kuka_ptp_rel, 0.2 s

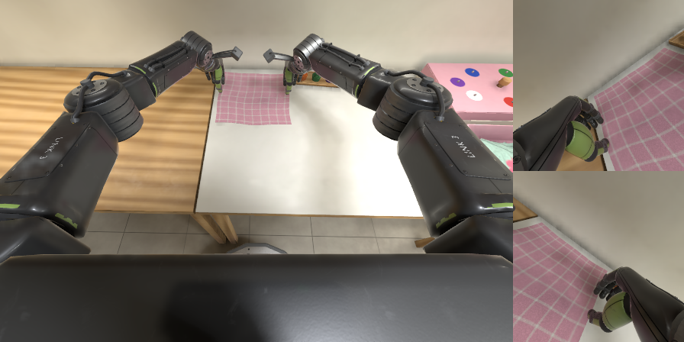R joints 76 12 -89 42 60 -47 43, 712 -114 45, 0 5 -100, 100 -1 0, 28, tips 15 25 125, 21 68 125, 4 68 125, -13 69 122, -28 71 110. L joints 76 11 -85 36 62 -47 34, 721 130 46, -1 -4 -100, -100 1 1, 28, tips 15 -26 124, 21 -68 126, 4 -68 125, -13 -68 122, -28 -71 109. Torso joints 395. Base. Head 0 62. Camera 89 0 565, 47 0 -88, 0 -100 0

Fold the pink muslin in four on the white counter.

R: PTP_REL {A1 -0.48, A2 -0.88, A3 0.32, A4 -1.86, A5 0.72, A6 0.27, A7 -1.35}
R: GRIP(28.1)
L: PTP_REL {A1 -0.48, A2 -0.63, A3 0.12, A4 -1.19, A5 -0.01, A6 0.65, A7 -0.47}
SET_torso({t1 -1.4})
